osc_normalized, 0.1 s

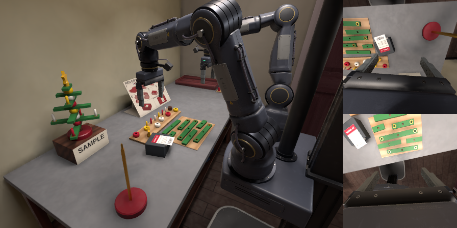R 407 -181 376, 0 0 -100, 0 -100 0, 110. L 477 200 369, 0 0 -100, 0 100 0, 110. Base. Camera -11 718 656, 53 -71 -45, -80 -59 -1

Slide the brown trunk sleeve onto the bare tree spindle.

[-0.003, 0.007, 0.002, 0.000, 0.000, 0.000, -1.00, -0.003, 0.007, 0.000, 0.000, 0.000, 0.000, -1.00, 0.009, -0.012, -0.010]
